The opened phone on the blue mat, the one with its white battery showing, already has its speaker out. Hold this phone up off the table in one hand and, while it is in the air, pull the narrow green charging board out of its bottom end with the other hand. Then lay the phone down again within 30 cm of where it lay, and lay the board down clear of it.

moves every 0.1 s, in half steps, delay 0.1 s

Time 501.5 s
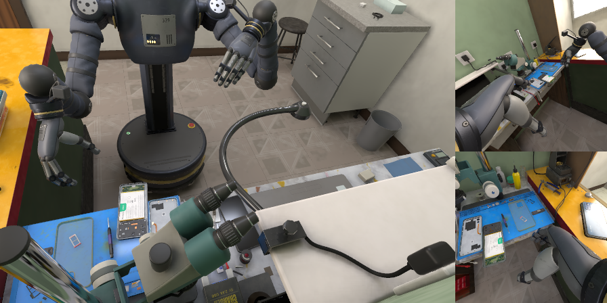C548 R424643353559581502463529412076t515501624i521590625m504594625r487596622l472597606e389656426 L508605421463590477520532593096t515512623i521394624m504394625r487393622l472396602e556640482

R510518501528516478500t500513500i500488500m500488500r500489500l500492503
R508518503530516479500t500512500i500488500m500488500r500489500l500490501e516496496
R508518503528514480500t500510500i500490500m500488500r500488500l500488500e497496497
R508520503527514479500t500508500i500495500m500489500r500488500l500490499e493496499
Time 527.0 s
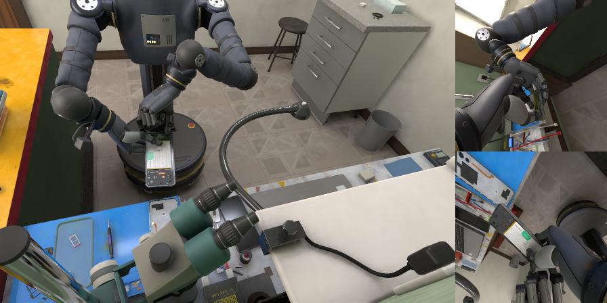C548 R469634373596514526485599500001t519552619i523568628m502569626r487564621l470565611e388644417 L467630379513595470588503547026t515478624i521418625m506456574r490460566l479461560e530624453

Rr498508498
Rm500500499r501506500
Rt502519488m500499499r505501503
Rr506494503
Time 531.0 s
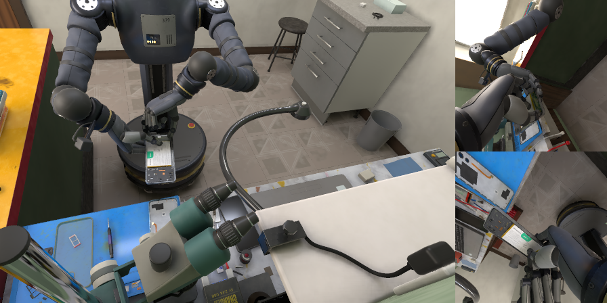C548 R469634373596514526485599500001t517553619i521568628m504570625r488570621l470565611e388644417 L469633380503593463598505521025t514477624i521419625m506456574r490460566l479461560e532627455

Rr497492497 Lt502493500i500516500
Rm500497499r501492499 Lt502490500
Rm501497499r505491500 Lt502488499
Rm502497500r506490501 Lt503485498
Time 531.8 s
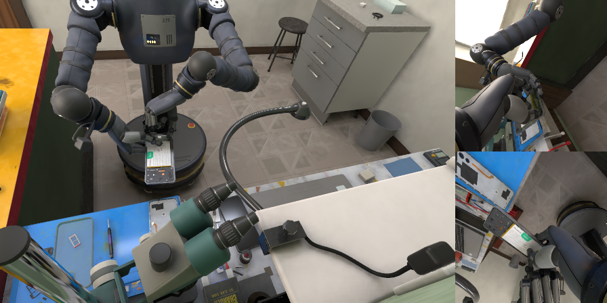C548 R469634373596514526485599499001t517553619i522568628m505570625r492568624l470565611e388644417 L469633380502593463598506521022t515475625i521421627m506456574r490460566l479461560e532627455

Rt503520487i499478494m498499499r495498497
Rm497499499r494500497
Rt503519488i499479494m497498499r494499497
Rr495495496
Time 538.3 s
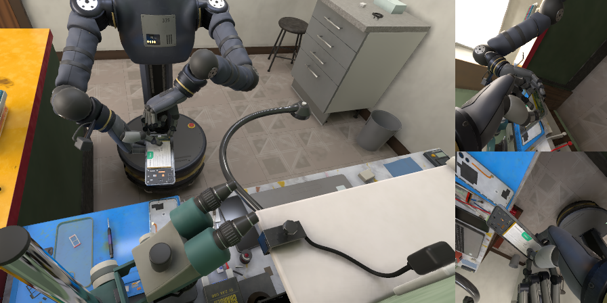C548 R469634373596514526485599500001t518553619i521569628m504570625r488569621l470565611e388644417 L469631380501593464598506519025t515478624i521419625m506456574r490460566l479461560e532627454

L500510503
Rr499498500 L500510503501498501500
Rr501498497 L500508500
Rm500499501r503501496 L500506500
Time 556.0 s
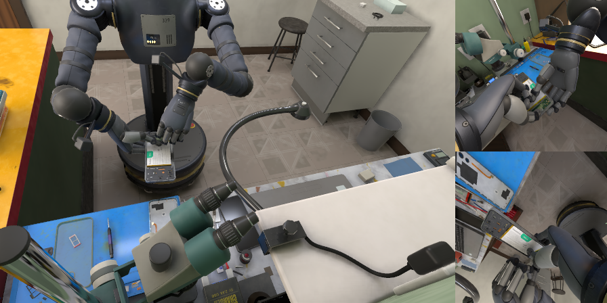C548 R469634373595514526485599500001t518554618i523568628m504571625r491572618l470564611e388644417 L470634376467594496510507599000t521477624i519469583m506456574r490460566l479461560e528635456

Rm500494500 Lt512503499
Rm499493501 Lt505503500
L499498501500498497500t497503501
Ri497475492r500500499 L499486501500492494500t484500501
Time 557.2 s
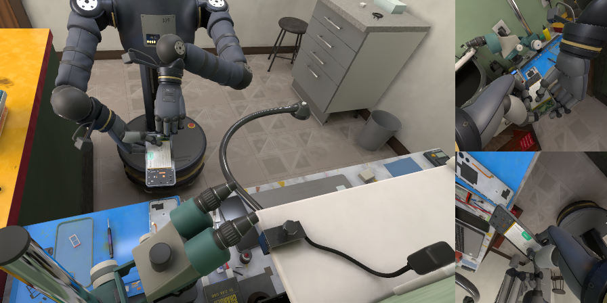C548 R469634373596514526485599500001t519554619i521569629m505571623r491568617l470564611e388644417 L471629376500600490479510597000t515477624i519469583m506456574r490460566l479461560e524617449

Rt503520487i499477494m499499501r500497499 L501498501500478480500e483458489
L503500500500482483500e480462489
Rt502518488i499475493m499499499r500501500 L501500501500486486500
Rr500502500
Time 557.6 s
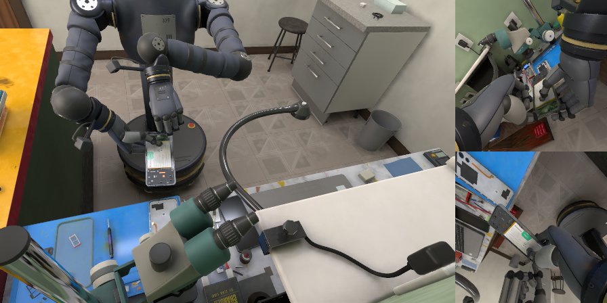C548 R469634373596514526485599500001t519554619i521570629m504571625r491568617l470564611e388644417 L473629376516598491466514593000t512477624i519469583m506456574r490460566l479461560e520610446

Rm500499500r500503500
Ri498474492r500503500
Rt503520487i498477494r500496499 L500498500
hold
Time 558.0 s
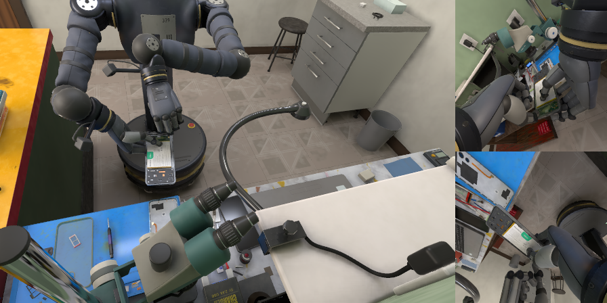C548 R469634373596514526485599500001t518554618i521569628m504571626r491571617l470564611e388644417 L473629376518598492465514593000t512477624i519469583m506456574r490460566l479461560e520610446

hold
Rt502518488i499475493r501501501
Ri499474493r501502501
hold
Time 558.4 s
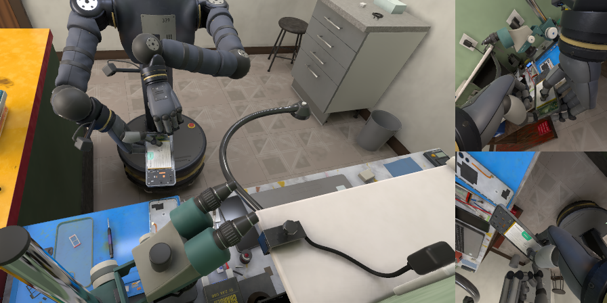C548 R469634373596514526485599500001t519554618i521570629m504570625r491569617l470564611e388644417 L473629376518598492465514593000t512477624i519469583m506456574r490460566l479461560e520610446

Rt503520487i499477494r500497499
hold
hold
Rt502518488i500474493r500503500
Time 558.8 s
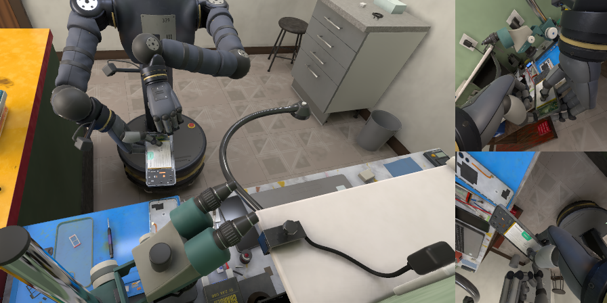C548 R469634373596514526485599500001t519554618i520570629m504570626r491568617l470564611e388644417 L473629376517598492465514593000t512477624i519469583m506456574r490460566l479461560e520610446

hold
Ri499474492 L501504501501500501500e501492499
Ri497474492r500502501 L503508500504498504500e507490501
Rt503520486i498477493m499498499r500495499 L503510500507498507500e507490501
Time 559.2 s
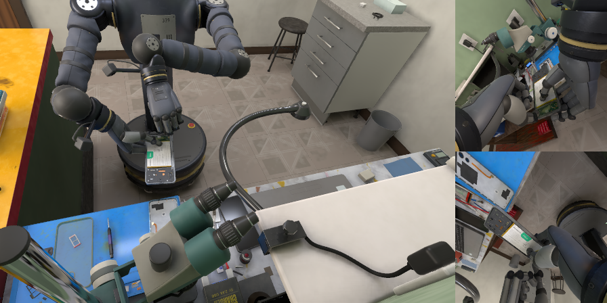C548 R469634373596514526485599500001t518554619i522569629m504571626r491571617l470564611e388644417 L473630376517598493465513593000t512477624i519469583m506456574r490460566l479461560e520608446

Rt503520487 L501514499507498510500e507494501
Rt503519488i499475493r500499500 L500516500
Rr501501500 L500512503
L500510503t504501500
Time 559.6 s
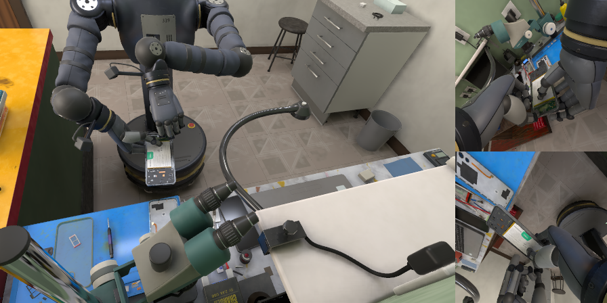C548 R469634373596514526485599500001t518554618i522569628m504570625r491570617l470564611e388644417 L473633376512599496463508593000t512477624i519469583m506456574r490460566l479461560e521608447

Rm500498500 L499508501t512502500
Rt503518488m500497500 L499506501t516503500
Rm500496500 Lt516502500
Rm500494499 Lt515502499
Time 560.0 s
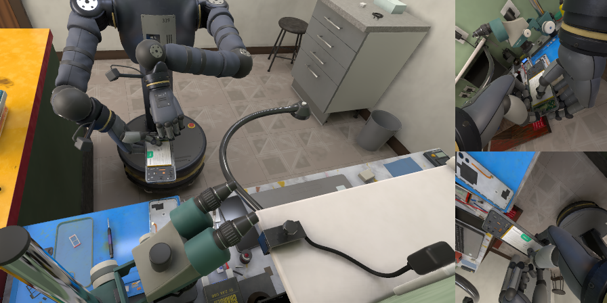C548 R469634373595514526485599500001t517554618i521569628m504572626r491572617l470564611e388644417 L473634376512599496463508593001t524478624i519469583m506456574r490460566l479461560e522609447

Rm500493498 Lt510501499
Rm500492497 Lt502501500
Rm500491496 Lt493500501
Rm500490496r500496499
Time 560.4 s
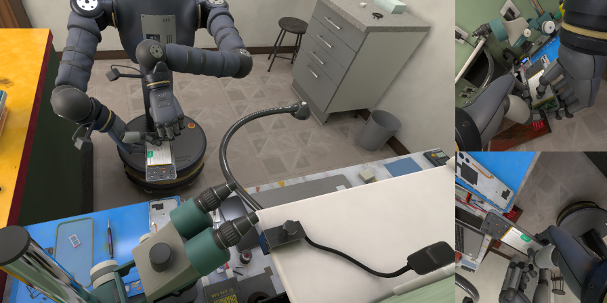C548 R469634373595514526485599499001t517554618i521568628m504571626r491573617l470564611e388644417 L473634376512599496463508593002t532479623i519469583m506456574r490460566l479461560e522609447

Rt504519488
Rm499489496 Lt497500500
hold
L501502499
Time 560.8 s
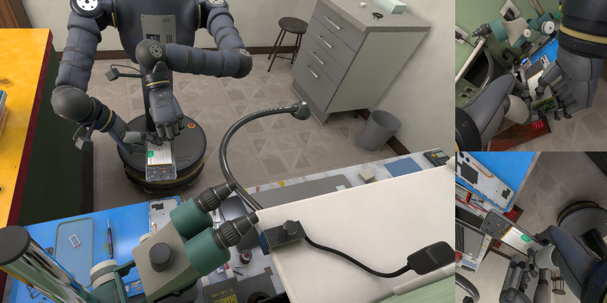C548 R469634373596514526486599499001t517554618i521568628m504570625r491572617l470564611e388644417 L472634376511599496463508593001t527479624i519469583m506456574r490460566l479461560e521609447

Rm500489496 L503502492
Rm500488496 L506502486
Rm501488496 L506504489
hold
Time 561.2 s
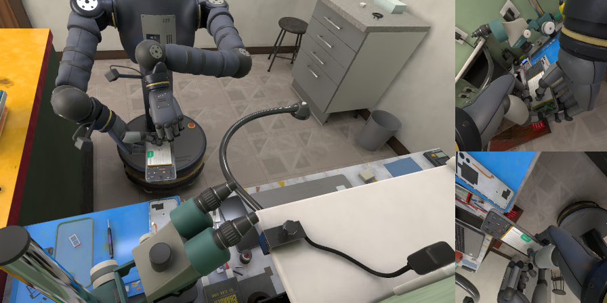C548 R469634373596514526486599499001t518553619i521568628m503570625r491572617l470564611e388644417 L473633375511599497463507593006t526484624i519469583m506456574r490460566l479461560e521609447

hold
Ri498475492
hold
Rm500489495 L504502496496500499500
Ri499476493 L504500493492500497500
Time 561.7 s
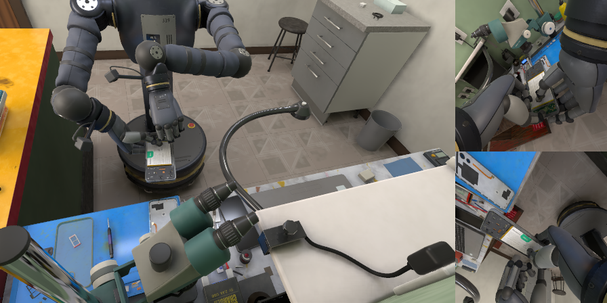C548 R469634373596514526486599499001t518553619i521568628m504570625r491572617l470564611e388644417 L473633374511599497463507593007t526484624i519469583m506456574r490460566l479461560e521609447

L504500490489500497500
Rm499490496 L504502490489500497500
hold
Rm499490497
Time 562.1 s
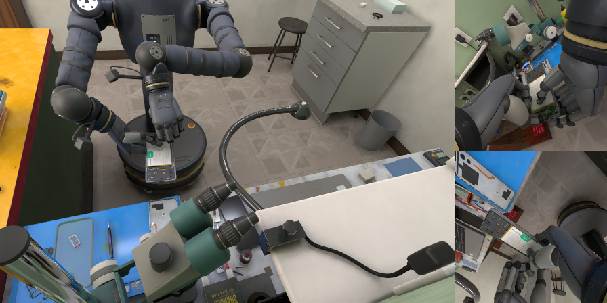C548 R469634373596514525486599499001t518553619i521568628m504570625r491572617l470564611e388644417 L473633373512599490464513592012t525490624i519469583m506456574r490460566l479461560e522609447

Rr501497499
Rm500490497
hold
Rm501490497 L506504494494498497500
L506502492492498497500
L506502492492498497500
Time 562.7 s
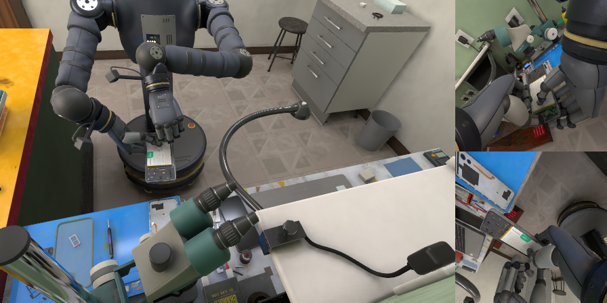C548 R469634373596514525486599499001t518553619i521568628m505570625r492572617l470564611e388644417 L473633372513598488464516592014t525491624i519469583m506456574r490460566l479461560e522609447

L506502492492498497500
hold
Rm499490497
Rm498490496
hold
Rr500497498 L506502494496498499500
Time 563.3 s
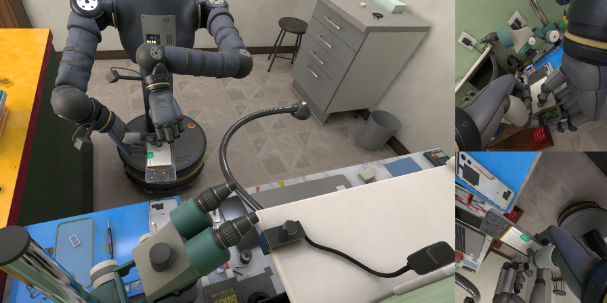C548 R469634373596514525486599499001t518553619i521568628m503570625r491572617l470564611e388644417 L473632371513598486464518592016t524494624i519469583m506456574r490460566l479461560e522609447

L506500494492498497500
Rt503519488i498475492r501499499 L507500493487498496500
Rm500491496r501501500 L506500492484498496500
Rm501491496r501502500 L506500492486498497500
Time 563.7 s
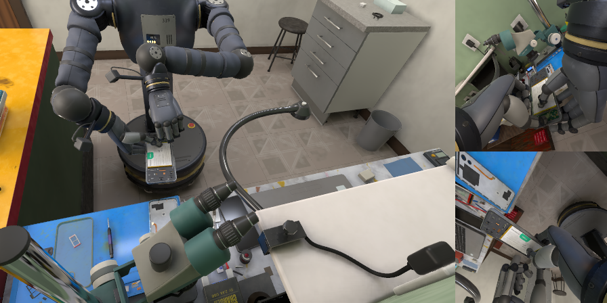C548 R469634373596514525486599499001t519553619i521568628m503570625r491572616l470564611e388644417 L473632371515597480464524590020t524497624i519469583m506456574r490460566l479461560e523610447

Rt502518488m501491497r501503500
L506504494494498497500
Rt503520487i500479494m500490498r500492499
Rm500490498
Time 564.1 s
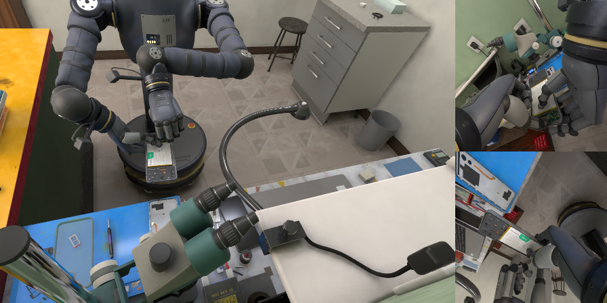C548 R469634372596514525486599499001t519553619i521568628m505571625r491574616l470564611e388644417 L473631370515596478465526590020t523498624i519469583m506456574r490460566l479461560e523610447

Rt502519488i499477493m499489498r500496500 L507502496
Ri498476493
Rt500519488m499490497r500498499
Rm499491496
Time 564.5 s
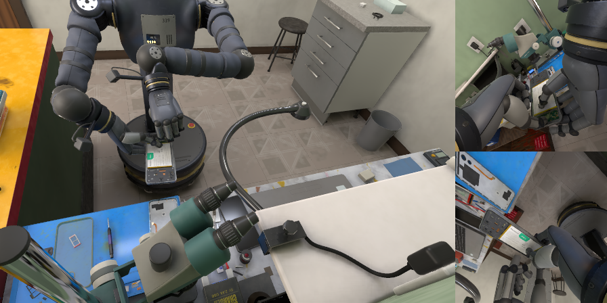C548 R469634373596514525486599499001t521553619i523568628m504570626r491572617l470564611e388644417 L473631370515596478465526590019t523496624i519469583m506456574r490460566l479461560e523610447

Rm499491495
Rm499492494 L507502493
Ri497475492m500492494r501499500 L507500490492498497500
Rt499518489r501501500 L507498490489498497500
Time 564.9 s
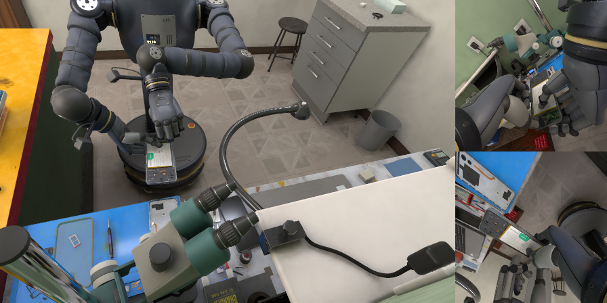C548 R469634372596514525486599499001t521553619i522568628m503570624r491573616l470564611e388644417 L473631370515596477465527590021t524498624i519469583m506456574r490460566l479461560e523610447

Rm501491497r501502500 L509498492489498497500
Rm501491499r501503500 L509498492
Rt500520487i499479494m501491501r500493499
Rm501490501 L507500493494498497500
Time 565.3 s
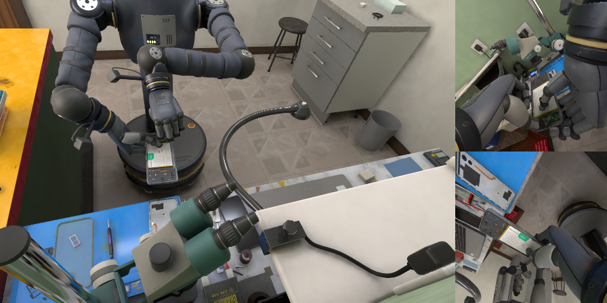C548 R469634372596514525486599499001t521553619i521568628m505570625r491573616l470564611e388644417 L474630369516595474465530589023t523500624i519469583m506456574r490460566l479461560e524610448

Rt499519488i499477494m500491501r500496499
Ri499476493m499492499r500499499
Rt497518488m498493496
Rm498495495 L506504494
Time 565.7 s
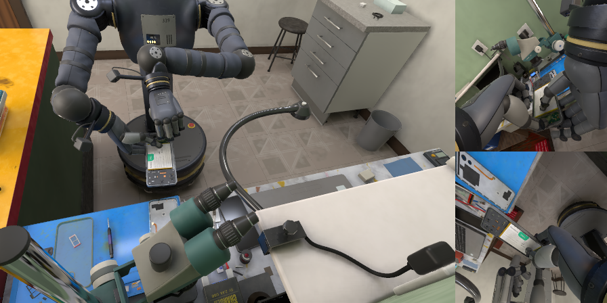C548 R469634372596514525486599499000t522553619i523568628m504569627r491571616l470564611e388644417 L474630369516595473465531589023t524500624i519469583m506456574r490460566l479461560e524610448

Ri497476493m498499495r501499500
Rt497518489m499499495r501501500
Rm500498495r501502501
Rm501497498r501502501 L506500492
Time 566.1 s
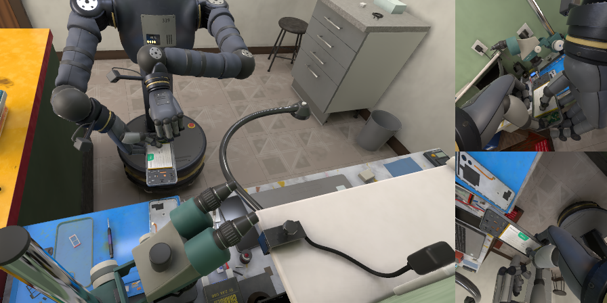C548 R469634372596514525486599499001t521553618i522568628m503571622r491573616l470564611e388644417 L474630369516595473465531589022t524500624i519469583m506456574r490460566l479461560e524610448

Rt498519488i498479494m502495501r500493499 L509498489
Rm502494504r500492498 L509496486
Rt497518488i498477493m501491503r501497499 L509494486494496497500
Rt497517489i498476493m500492503
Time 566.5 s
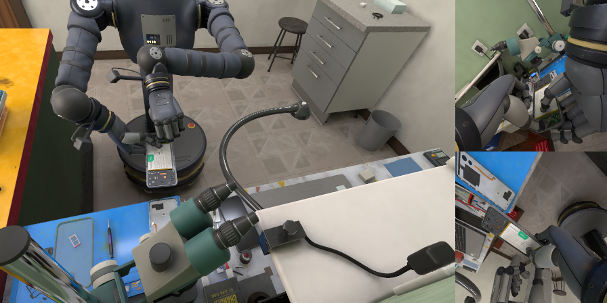C548 R469634372596514525486599499000t522554618i522569628m505569627r491570616l470564611e388644417 L474629368517595473465531588025t523502623i519469583m506456574r490460566l479461560e523609447

Rm498493501r500501500
Rt497518488i499478494m497495497r499496499
Rm496500495
Rt496517489i498476493m497506496r501500500
